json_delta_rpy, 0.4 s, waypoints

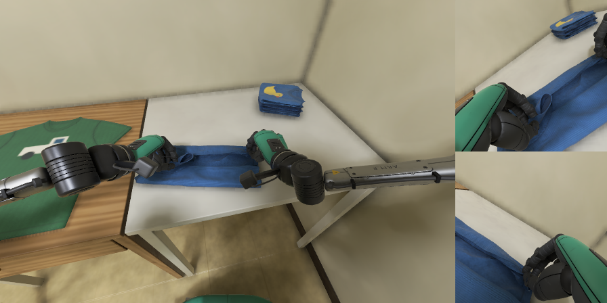R 527 -71 30, 46 21 -86, 86 14 49, 0, tips 16 45 122, 22 55 125, 4 54 124, -13 51 122, -27 52 110. L 470 149 43, 18 -24 -95, -96 15 -22, 0, tips 17 -45 121, 21 -59 125, 4 -55 124, -13 -54 122, -28 -55 109. Base. Head 0 34. Camera 186 0 406, 68 0 -74, 0 -100 0

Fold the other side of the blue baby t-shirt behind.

{"right": {"position": {"x": -7.4, "y": 0.2, "z": -3.0}, "thumb": {"thumb_x": 1.9, "thumb_y": 12.2, "thumb_z": -5.2}, "index": {"index_x": -1.4, "index_y": -9.5, "index_z": -4.0}, "middle": {"middle_x": 0.2, "middle_y": -3.8, "middle_z": -1.8}, "ring": {"ring_x": 0.0, "ring_y": -0.1, "ring_z": 0.0}, "little": {"little_x": 0.1, "little_y": 0.0, "little_z": 0.0}}, "left": {"position": {"x": -11.6, "y": 1.2, "z": -6.7}, "rotation": {"roll": -0.1, "pitch": -0.8, "yaw": 0.0}, "thumb": {"thumb_x": 0.9, "thumb_y": -9.1, "thumb_z": -4.3}, "index": {"index_x": -0.6, "index_y": 11.0, "index_z": -4.0}, "middle": {"middle_x": 0.2, "middle_y": 1.3, "middle_z": -0.8}, "ring": {"ring_x": 0.0, "ring_y": 0.1, "ring_z": 0.0}, "little": {"little_x": 0.1, "little_y": 0.0, "little_z": 0.0}}}
